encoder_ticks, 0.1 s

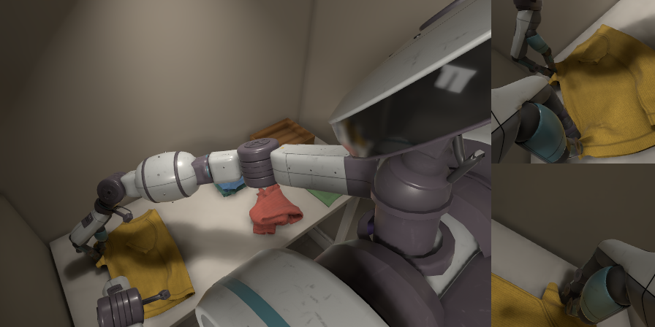R joints 77 -5 -85 48 93 -44 -44, 721 333 827, 1 8 -100, 10 99 8, 0, tips 21 49 154, 35 59 154, 6 61 154. L joints -1 27 1 126 12 -73 12, 492 328 816, 2 12 -99, -100 2 -1, 0, tips 21 -44 154, 25 -62 154, 9 -54 84. Torso joints 539. Base. Camera 1 269 1701, 58 -45 -68, -62 -78 -2
2924,1989,1086,2595,3107,1544,1548,0,21,49,154,35,59,154,6,61,154,2034,2350,2056,3487,2189,1219,2187,0,21,-44,154,25,-62,154,9,-54,84,539,0,0,2048

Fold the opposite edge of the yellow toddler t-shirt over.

2924,2030,1093,2663,3097,1570,1591,0,25,76,143,29,45,147,7,53,150,2048,2348,2020,3506,2115,1180,2186,0,24,-72,143,31,-37,142,9,-54,81,539,0,0,2048
